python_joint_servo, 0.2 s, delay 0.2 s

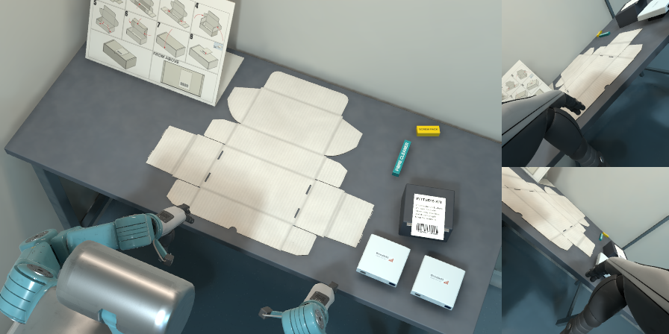R joints 30 38 -21 144 28 -109 44, 419 -222 882, -2 0 -100, 100 0 -2, 96, tips 15 -12 123, 21 106 124, 4 106 125. L joints 37 32 -39 140 18 -109 53, 427 158 863, 0 0 -100, -100 0 0, 96, tips 15 12 123, 21 -106 124, 4 -106 125. Torso joints 232. Base. Camera -143 -414 2454, 44 28 -85, 51 -86 -1
right.servo_j([0.526, 0.656, -0.365, 2.509, 0.489, -1.909, 0.772])
right.gripper.move(0.096)
right.move_thumb(0.015, -0.012, 0.123)
right.move_index(0.021, 0.106, 0.124)
right.move_middle(0.004, 0.106, 0.125)
left.servo_j([0.653, 0.557, -0.685, 2.442, 0.309, -1.911, 0.923])
left.gripper.move(0.096)
left.move_thumb(0.015, 0.012, 0.123)
left.move_index(0.021, -0.106, 0.124)
left.move_middle(0.004, -0.106, 0.125)
torso.move(0.232)
base.move(0.000, 0.000, 0.000)

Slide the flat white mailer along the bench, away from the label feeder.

right.servo_j([0.607, 0.603, -0.432, 2.385, 0.416, -1.813, 0.727])
right.gripper.move(0.090)
right.move_thumb(0.015, -0.004, 0.124)
right.move_index(0.021, 0.098, 0.125)
right.move_middle(0.004, 0.097, 0.125)
left.servo_j([0.677, 0.587, -0.653, 2.355, 0.295, -1.793, 0.876])
left.gripper.move(0.090)
left.move_thumb(0.015, 0.004, 0.124)
left.move_index(0.021, -0.098, 0.125)
left.move_middle(0.004, -0.097, 0.125)
